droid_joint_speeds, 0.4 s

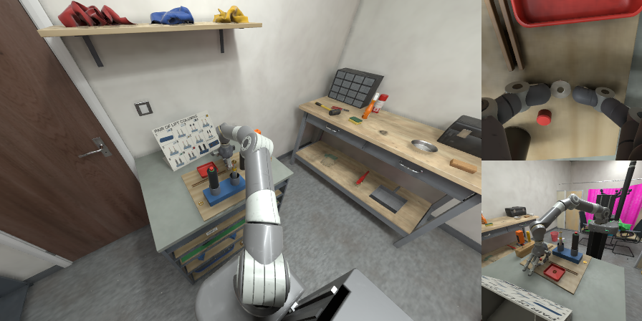R joints 41 69 37 57 -59 77 -17, 720 -298 866, 0 0 -100, 98 -22 0, 25, tips 0 -25 158, 30 120 161, 0 23 160, -30 124 157. Torso joints 782. Camera 7 107 1658, 59 -44 -68, -60 -80 0

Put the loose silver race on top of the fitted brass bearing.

[0.00, 0.00, 0.00, 0.00, 0.00, 0.00, 0.00, 0.91, 0.000, 0.018, 0.000, 0.000, 0.003, -0.002, 0.000, -0.015, 0.000, 0.000, 0.000, 0.000, 0.000]
